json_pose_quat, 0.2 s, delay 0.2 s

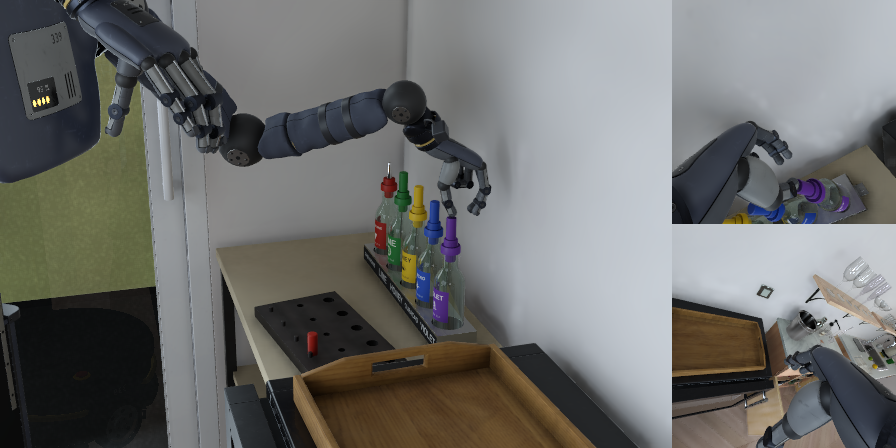R 451 -260 566, 0 0 -100, 100 0 0, 96, tips 15 -12 123, 21 106 124, 4 106 125, -13 107 122, -28 104 102. L 602 452 256, 2 0 -100, -77 -64 -2, 26, tips 16 -28 124, 23 -69 125, 6 -68 125, -10 -40 66, -21 -39 59. Base. Camera 939 -1048 819, -33 87 -36, 93 36 0
{"right": {"position": [0.451, -0.260, 0.566], "rotation": [0.000, 0.707, 0.707, 0.003], "gripper": 0.096, "thumb": [0.015, -0.012, 0.123], "index": [0.021, 0.106, 0.124], "middle": [0.004, 0.106, 0.125], "ring": [-0.013, 0.107, 0.122], "little": [-0.028, 0.104, 0.102]}, "left": {"position": [0.602, 0.452, 0.256], "rotation": [0.004, -0.906, 0.423, -0.010], "gripper": 0.026, "thumb": [0.016, -0.028, 0.124], "index": [0.023, -0.069, 0.125], "middle": [0.006, -0.068, 0.125], "ring": [-0.010, -0.040, 0.066], "little": [-0.021, -0.039, 0.059]}, "base": [0.000, 0.000, 0.000]}

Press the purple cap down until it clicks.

{"right": {"position": [0.456, -0.256, 0.565], "rotation": [0.000, 0.707, 0.707, 0.000]}, "left": {"position": [0.601, 0.454, 0.234], "rotation": [0.004, -0.906, 0.424, 0.001], "gripper": 0.041, "thumb": [0.009, -0.013, 0.126], "middle": [0.006, -0.069, 0.126], "ring": [-0.010, -0.040, 0.065]}}
